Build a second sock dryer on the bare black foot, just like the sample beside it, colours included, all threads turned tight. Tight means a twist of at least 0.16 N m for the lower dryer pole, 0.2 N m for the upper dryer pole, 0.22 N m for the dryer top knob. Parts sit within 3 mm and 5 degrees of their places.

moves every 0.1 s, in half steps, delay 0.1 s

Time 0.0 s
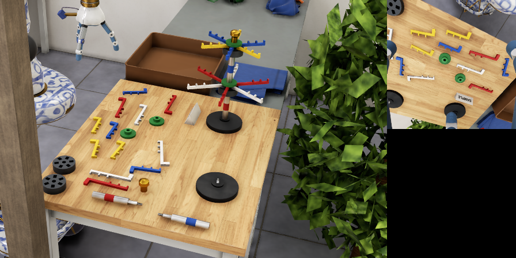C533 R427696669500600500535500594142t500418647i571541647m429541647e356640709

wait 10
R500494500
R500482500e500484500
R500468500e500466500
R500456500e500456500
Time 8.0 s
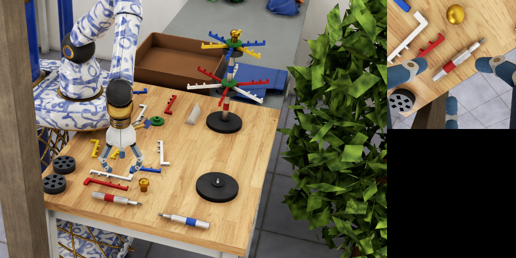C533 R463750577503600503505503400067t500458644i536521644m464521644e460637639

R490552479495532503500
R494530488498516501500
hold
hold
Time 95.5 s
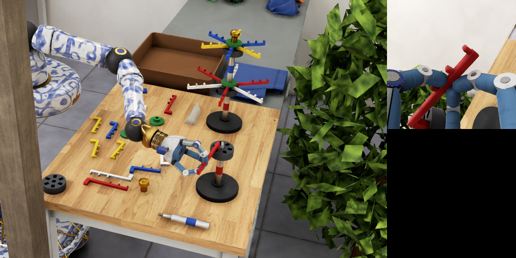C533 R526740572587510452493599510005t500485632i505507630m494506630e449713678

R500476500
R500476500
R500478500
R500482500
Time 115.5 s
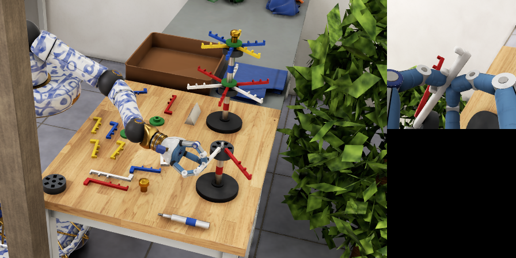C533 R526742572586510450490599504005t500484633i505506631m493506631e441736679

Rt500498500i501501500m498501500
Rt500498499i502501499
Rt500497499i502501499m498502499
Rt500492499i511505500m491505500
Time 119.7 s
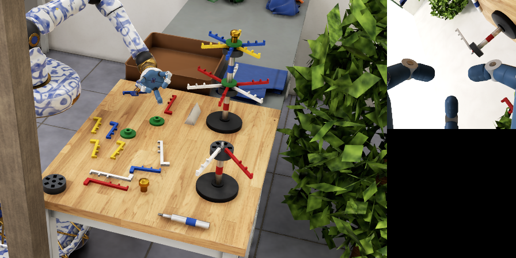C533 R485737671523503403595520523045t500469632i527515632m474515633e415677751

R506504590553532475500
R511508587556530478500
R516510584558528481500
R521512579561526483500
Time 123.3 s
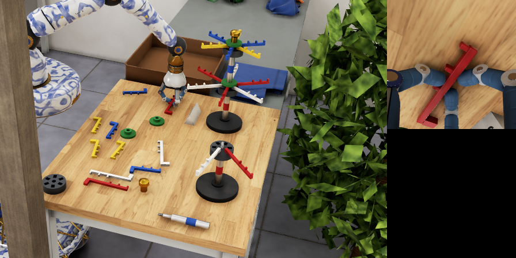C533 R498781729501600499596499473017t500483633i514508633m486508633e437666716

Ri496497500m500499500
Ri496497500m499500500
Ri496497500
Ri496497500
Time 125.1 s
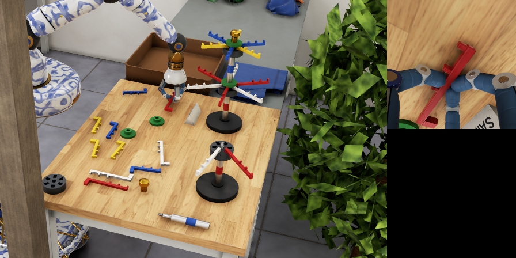C533 R498776729501600499596499473006t500484632i505506631m493506630e436663716

R501420469509522488500t500512493i488491489
R501416451515534481500
R500416438518546477500
R501422433518550475500
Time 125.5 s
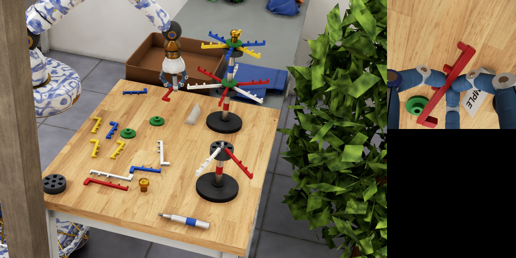C533 R499759721513599506588492454005t500484632i505506631m493506630e429649710

R502426431520552476500
R502430429522554474500
R502434429520556474500
R502438429520556474500
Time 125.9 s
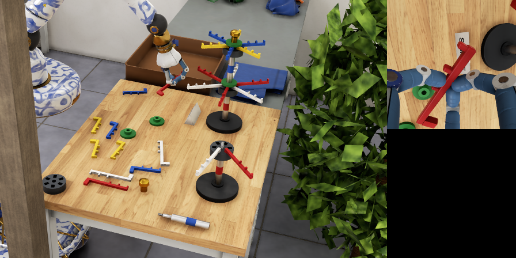C533 R500743706535593512560487421005t500484632i505506631m493506630e417634699

R504440429523556472500
R504446429523556472500
R503452433520554474500
R502460439520550476500
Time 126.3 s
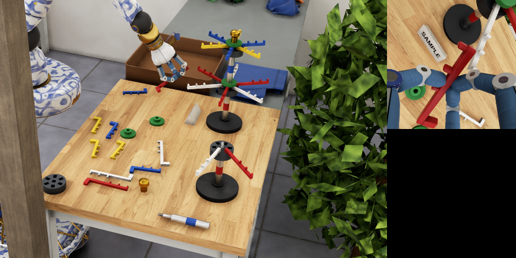C533 R502730690558581507520495402005t500484632i505506631m493506630e406625689

R501466441518546475500
R503466441518544475500
R503466441518546473500e477500433
R505468442521548472500e484504445
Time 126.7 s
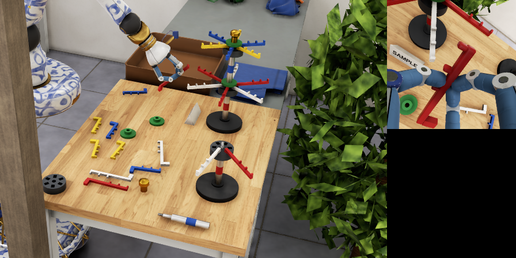C533 R503721676572569495484509402005t500484632i505506631m493506630e399623675

R507470436522552468500
R508474432522554466500
R506478431520554466500
R506482430521556464500
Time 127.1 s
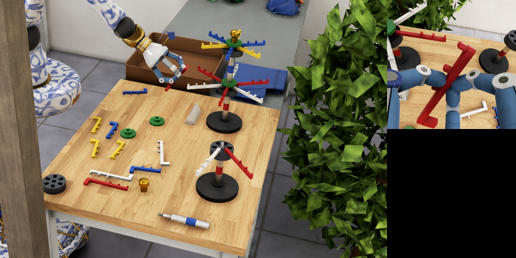C533 R504715661581554474453532418005t500484632i505506631m493506630e397624665

R507486428521556462500
R508492428517556461500
R508496428515556460500
R508502428516554458500
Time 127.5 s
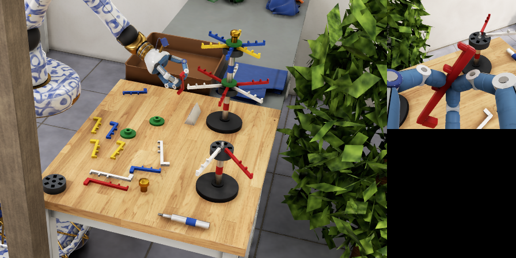C533 R505712644577537448437559449005t500484632i505506631m493506630e403629659

R509506426514554458500
R511510425510554457500
R513516425508554457500
R513522425508554457500
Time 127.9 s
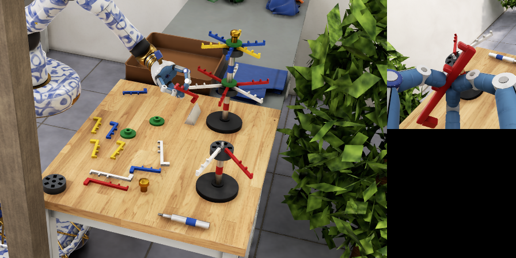C533 R507713627560522423446582482005t500484632i505506631m493506630e415639653

R513526425506554456500
R513530425502554457500
R513536427499552459500
R514544429497548460500
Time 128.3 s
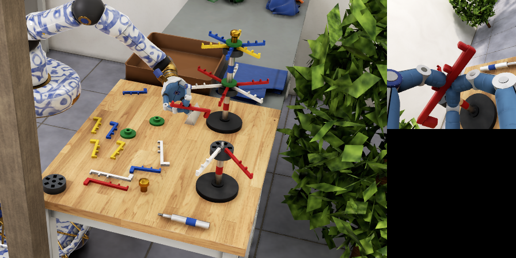C533 R508718609529511405473596503005t500484632i505506631m493506630e429657650

R513552435494544464500
R509554453494532474500
R507550471495518485500
R503530488497508493500
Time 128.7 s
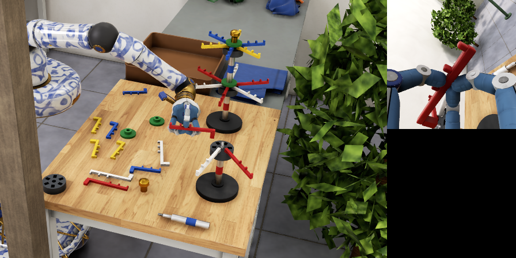C533 R509729596501504400497600504005t500484632i505506631m493506630e440680651

hold
R502500500
hold
hold
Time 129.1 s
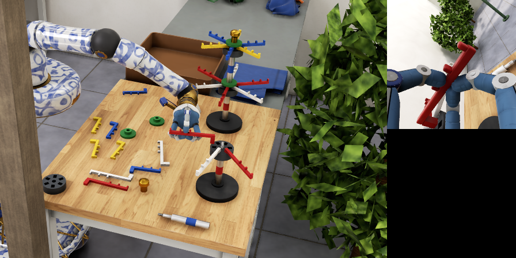C533 R509731595499504400499600504005t500484632i505506631m493506630e442685652

R503502497506498499500
R506504493511496496500
R509504490513496497500
R508504492513496499500
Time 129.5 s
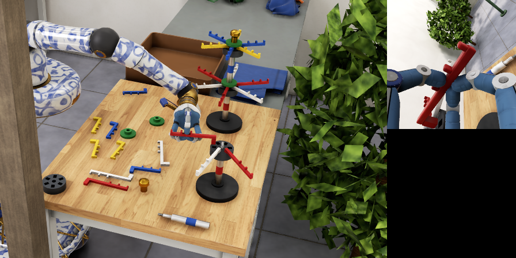C533 R510732594501509400500600509005t500484632i505506631m493506630e441684651

R503504495
R500506498502498499500
R500506500
R500506500
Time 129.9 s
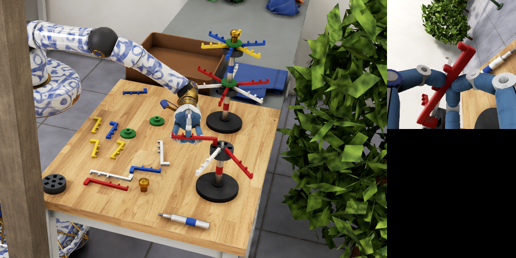C533 R511734593503513401501599513005t500484632i505506631m493506630e440683650

R500508500
R500510500
hold
hold
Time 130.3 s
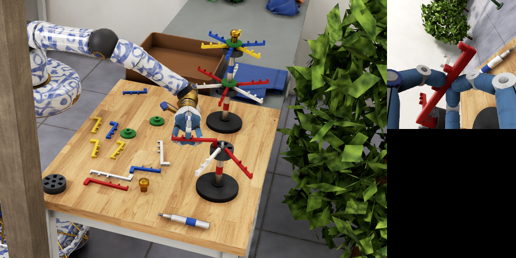C533 R511735593503513401501599513005t500484632i505506631m493506630e440685650

hold
hold
R500510502500502500500
R500518502501502502500
R501520502499502504500
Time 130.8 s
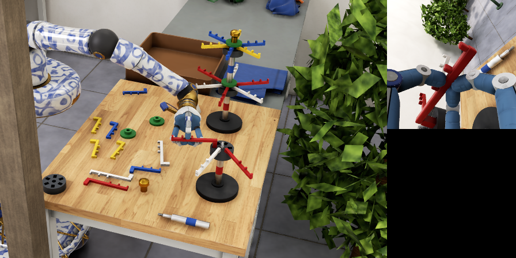C533 R511736593502513401502599513005t500484632i505506631m493506631e441686650

R500516500497498503500
R502510484498482501500e485488474
R502502464499462498500e464458444
R506502448500448498500
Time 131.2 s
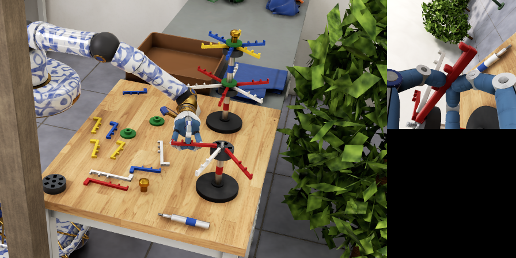C533 R512740592507512401499599512005t500485632i505506631m493506630e440687648

R513502443502438499500
R522502441502432499500
R530502443502430499500
R538504449502430499500
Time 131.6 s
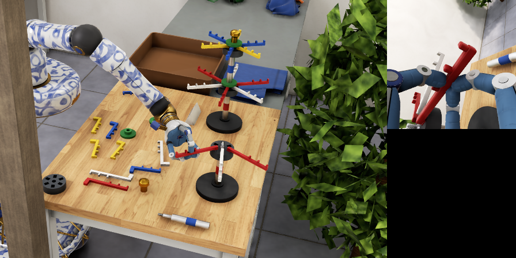C533 R516740581549511413495599510005t500485632i505506631m493506630e428675634

R542504459502432499500e435520434
R542504471502440499500e434544431
R536502479500452498500e440558439
R518500492500478498500e463540465
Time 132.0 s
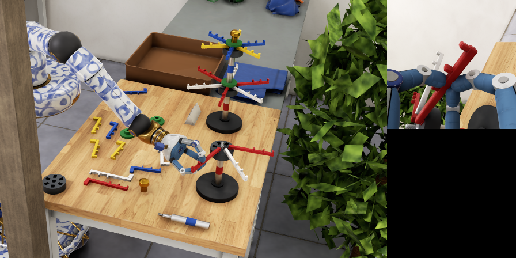C533 R525740571583512446491599508005t500485632i505506631m494506630e414678620

R501498502500500498500e486512489
R496498507498506500500e497502497
Re504502501
R503500503
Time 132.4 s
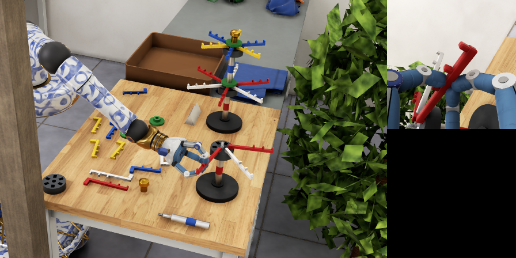C533 R526740571587512452491599508005t500485632i505506631m493506630e409683616

hold
Rt500508495i491493492m508494493
Rt500503499i497497498m503498498
Rt500499500i501500500m499500500e497510495
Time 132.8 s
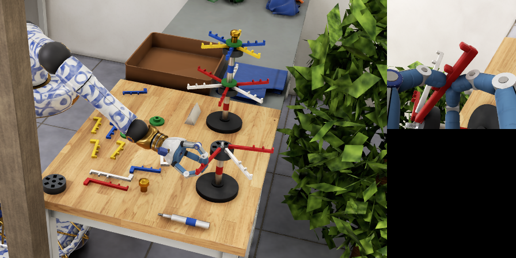C533 R526741571587512452491599508005t500485632i505506631m493506631e409683616

Rt500499500i501501500m499501500
R503500503t500498500i501501500m498501500
Rt500498499i501501499m498501499
Rt500495500i506503500m493503500
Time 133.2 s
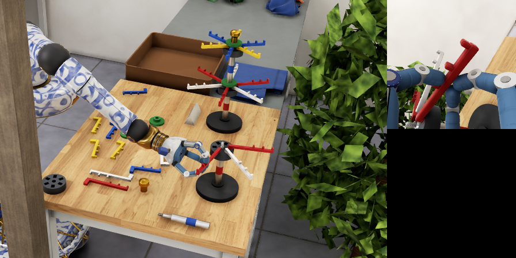C533 R526741571587512452491599507009t500482632i507507632m492507631e409684615

Rt500488500i514506500m488506501
Rt500482502i518508501m484508502
Rt500482502
Rt500494501i509504501m492504501
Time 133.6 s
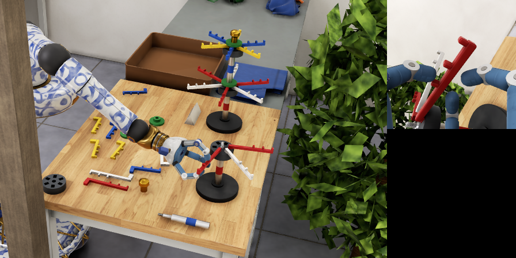C533 R526741571587512452491599507037t500468633i520513632m479513632e409684615

Rt500503500
Rt500507498
Rt500505499m499500500
R500500500e493508494
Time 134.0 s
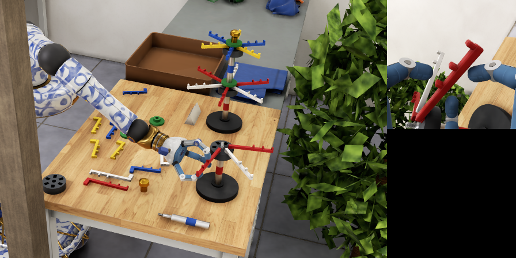C533 R526741571587511452491599507046t500468633i526515632m474516633e409684615

hold
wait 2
R500500500
hold
R493500504
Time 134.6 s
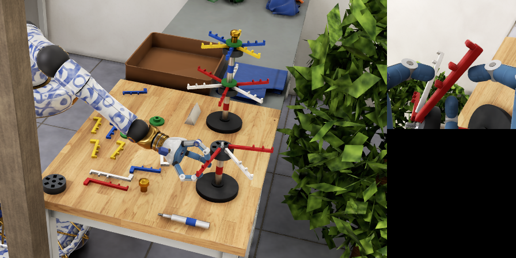C533 R526741571587511452491599507045t500469633i526515632m474515633e408685615

R483498510
R465494519
R446492529
R451490542495494505500
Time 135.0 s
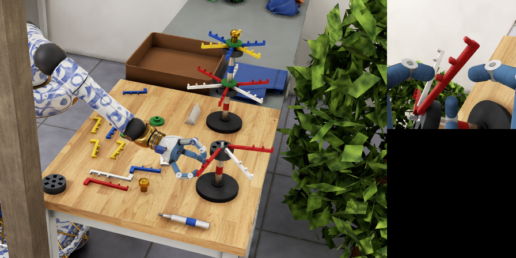C533 R522741573587511452491599507045t500469633i526515632m474515633e405683614

R479490557483482519500
R505498569473472529500
R519506576467466536500
R525514580462462538500
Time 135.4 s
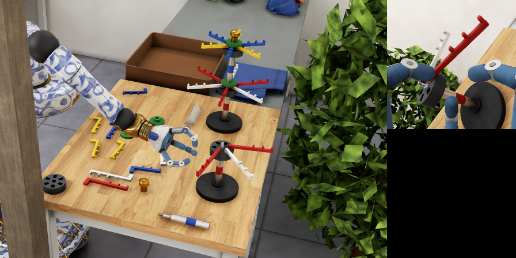C533 R517739585590517461479598494045t500469633i526515632m474515633e402673615

R523518577459458536500e531460536
R519518576459456534500e529466535
R515520575459456534500
R510522572458454531500
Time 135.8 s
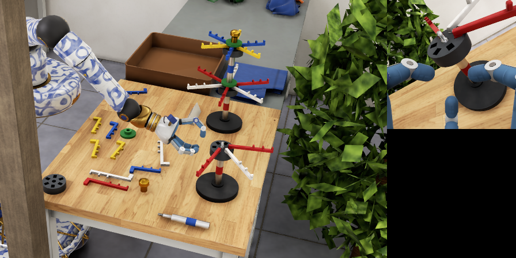C533 R522743603592533481462582457045t500469633i526515632m474515633e408664623

R505522569458452529500
R499524566459452527500
R497522565459450525500
R494522562459450525500
